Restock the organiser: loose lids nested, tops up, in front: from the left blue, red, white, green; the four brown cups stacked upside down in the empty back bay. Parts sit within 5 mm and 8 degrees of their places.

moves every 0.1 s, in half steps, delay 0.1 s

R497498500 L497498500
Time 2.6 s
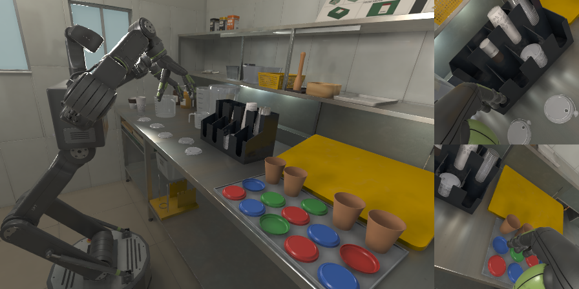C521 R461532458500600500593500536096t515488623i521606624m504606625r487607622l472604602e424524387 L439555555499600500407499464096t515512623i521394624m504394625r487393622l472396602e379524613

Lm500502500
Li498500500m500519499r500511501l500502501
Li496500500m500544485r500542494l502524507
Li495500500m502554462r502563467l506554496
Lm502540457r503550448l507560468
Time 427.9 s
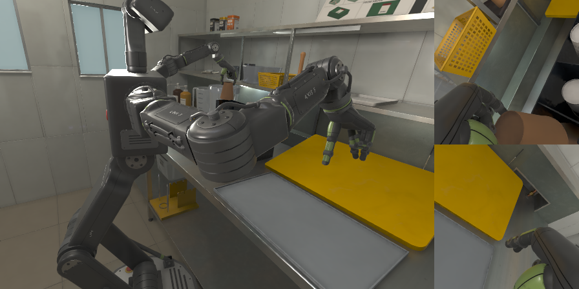C521 R579552380508598485592498540096t515488623i524604625m506606625r490540566l479539559e498529330 L517535617499598518401501490035t515487625i515417626m506457571r490459562l479460557e431515576

R496502486500500503500
hold
hold
Li501502500
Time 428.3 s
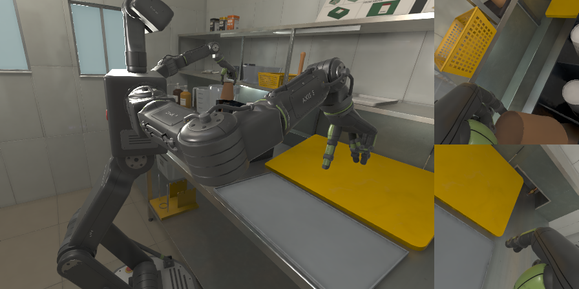C521 R578552378507599485592499540096t515488623i524604625m506606625r490540566l479539559e497529329 L517536618499598518401501490035t515487625i515417626m506457571r490459562l479460557e431515576

hold
hold
R496498499
L498496499
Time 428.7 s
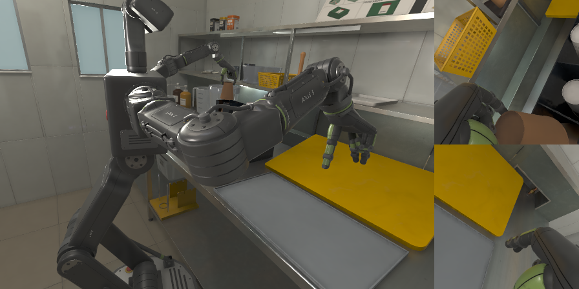C521 R578552378507599485592499540096t515488623i524604625m506606625r490540566l479539559e497529329 L517535618499598518401501489035t515487625i516417626m506457571r490459562l479460557e431515576

hold
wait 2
L499504502497500498500
L501514506494500498500
L499530507494500498500
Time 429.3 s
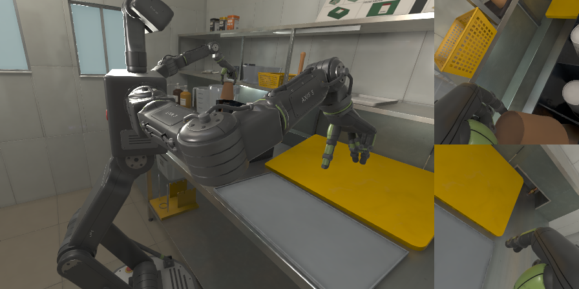C521 R578552378507599485592499540096t515488623i524604625m506606625r490540566l479539559e496529329 L517536618500599516401502490035t515487625i516417626m506457571r490459562l479460557e431515576

L501544506495500496500
L499558502
L498564499498500499500
L498566499
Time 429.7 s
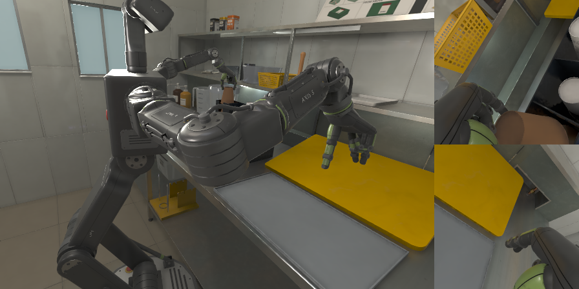C521 R578552378507599485592499540096t515488623i524604625m506606625r490540566l479539559e496529329 L518545619501599513401503490035t515487625i516417626m506457571r490459562l479460557e430519577

L498564499
L498558499
L497548498e489508501
L497538498e492506501
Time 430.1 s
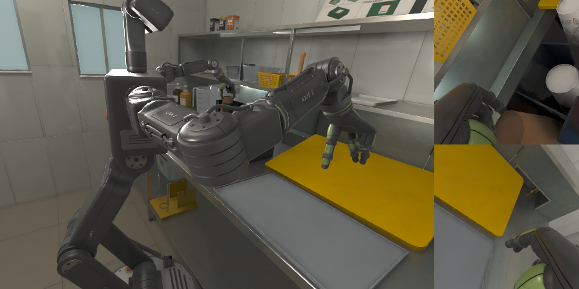C521 R578552378507599485592499540096t515488623i524604625m506606625r490540566l479539559e496529329 L518561619501599513401503490035t515487625i516417626m506457571r490459562l479460557e426525578

L498528499t500497500
L498522499
L498514499
L497508500
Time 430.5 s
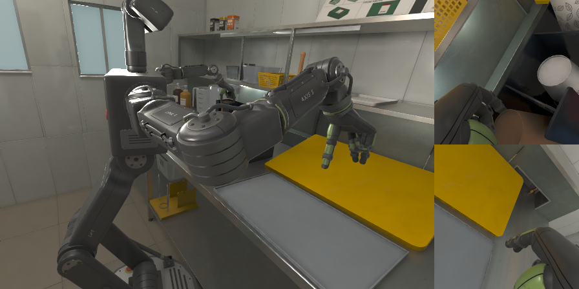C521 R578552378507599485592499540096t515488623i524604625m506606625r490540566l479539559e496529329 L518566619502599513401503490036t514487625i516416626m506457571r490459562l479460557e425526579

Lt501497500
hold
hold
hold
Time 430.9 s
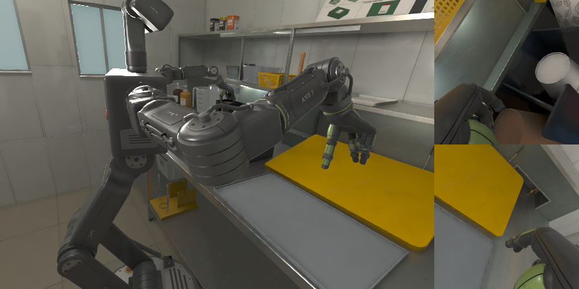C521 R578552378507599485592500540096t515488623i524604625m506606625r490540566l479539559e496529329 L518567619501599513401503490037t515488625i516416626m506457571r490459562l479460557e425527579

hold
hold
L501496498
hold
L498498499
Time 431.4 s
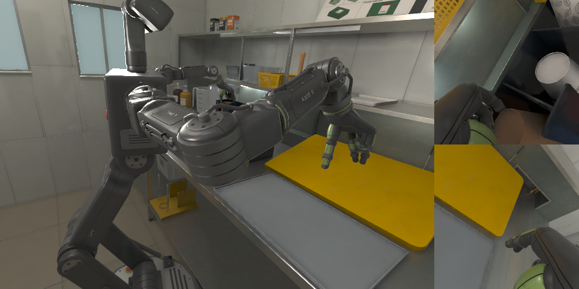C521 R578552378507599485592499540096t515488623i524604625m506606625r490540566l479539559e496529329 L518567619501599513401503490037t515488625i516416626m506457571r490459562l479460557e425527579

hold
hold
Li499503500
Lt501499500i500501500
L498500499t500501500i501500500
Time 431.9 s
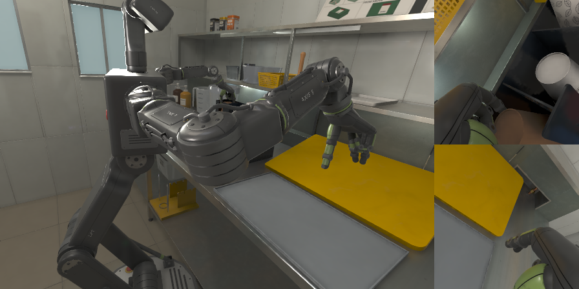C521 R578552378507599485592499540096t515488623i524604625m506606625r490540566l479539559e496529329 L518567619501599513401503490037t515488625i515415626m506457571r490459562l479460557e425527579

L498498499t500503500i501498500
L498496499t500504500i500496500
L498494499t500507500i500494500m500500501r500500501l500500501
L498490499i499497500m500500502r500500502
L497486498m500500503l500500501
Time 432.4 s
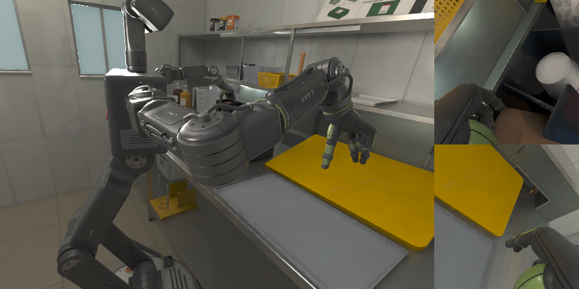C521 R578552378507599485592499540096t515488623i524604625m506606625r490540566l479539559e496529329 L518567619501599513401503490044t515493625i516411626m506457571r490459562l478460557e426527579

L497478498r500500502l500500501
L495458496t500502499r500500502
L491440493m500500501
L477436481l501501501
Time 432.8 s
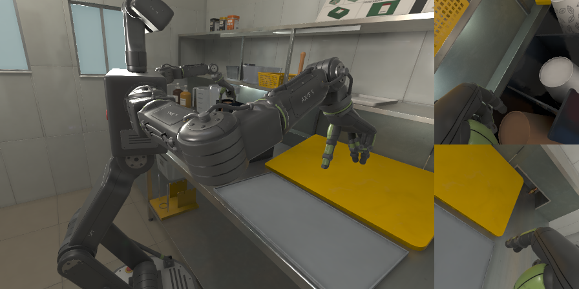C521 R578552378507599485592499540096t515488623i524604625m506606625r490540566l479539559e496529329 L518562619501599513401503490048t515496625i515410626m506457574r490460565l478460558e426525578

L457440468
L433458452502500501500
L419476438502502501500
L415490427502506501500
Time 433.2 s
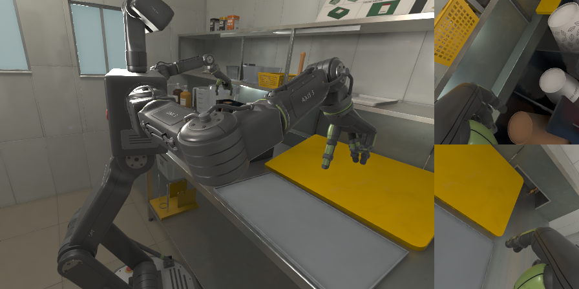C521 R578552378507599485592500540096t515488623i524604625m506606625r490540566l479539559e496529329 L507550611501599514401503490049t515497624i515410626m506457574r490460566l479461559e412526578

L416496423502510501500
L419498422503510502500
L420500421502510504500
L423502423500510503500e433532478
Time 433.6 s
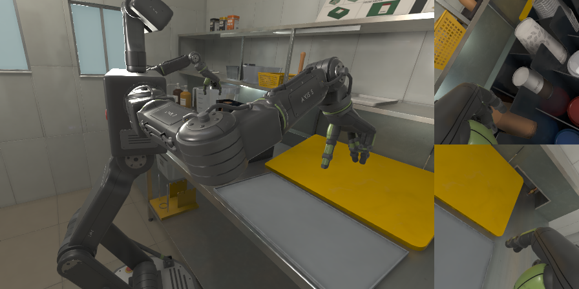C521 R578552378507599485592499540096t515488623i524604625m506606625r490540566l479539559e497529329 L489549595502599517400502496049t515497624i515410626m506457574r490460566l479461559e394532575

R498498499 L429502428500508503500e445534476
L446500446500506503500e465528483
L463498466
L483500483
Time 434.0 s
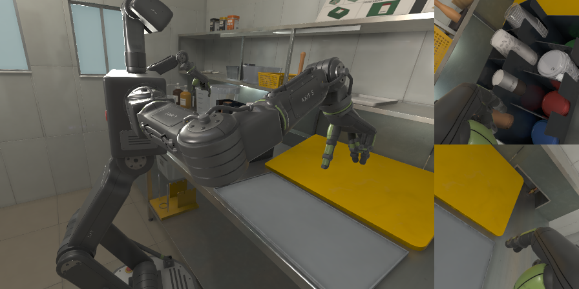C521 R578552378507599485592499540096t515488623i524604625m506606625r490540566l479539559e497529329 L476549583501598518400501501049t515497624i515410626m506457574r490460566l479461559e384538571

hold
hold
hold
hold
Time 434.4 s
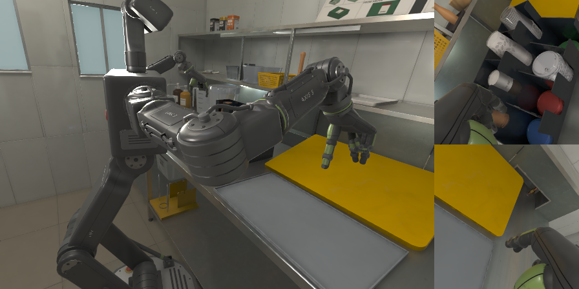C521 R578552378507599485592499540096t515488623i524604625m506606625r490540566l479539559e497529329 L475550582501598518400501501049t515497624i515410626m506457574r490460566l479461559e384538571

hold
hold
hold
L498498499
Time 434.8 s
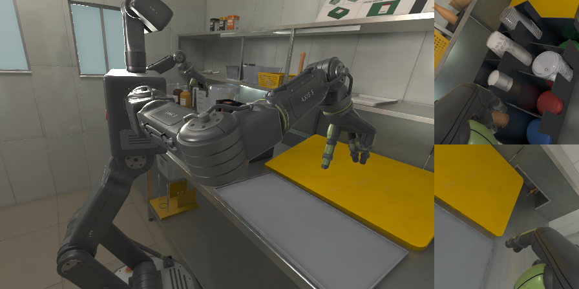C521 R578552378507599485592499540096t515488623i524604625m506606625r490540566l479539559e497529329 L475550582501598517400501501049t515497624i515410626m506457574r490460566l479461559e384538571

hold
hold
hold
hold
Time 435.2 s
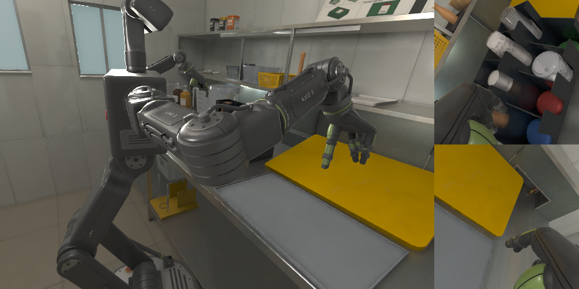C521 R578552378507599485592499540096t515488623i524604625m506606625r490540566l479539559e497529329 L475550582501598517400500501049t515497624i515410626m506457574r490460566l479461559e384538571

done
